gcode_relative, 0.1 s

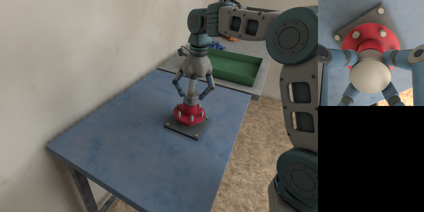R 505 -314 148, 0 0 -100, -91 -42 0, 52, tips 0 -36 156, 35 0 157, 0 35 157, -36 0 157. Base. Camera 212 233 534, 52 -62 -59, -76 -65 2

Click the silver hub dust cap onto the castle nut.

G91 G1 X0.0 Y0.0 Z-1.7 A0.0 B0.0 C0.0 S37.7
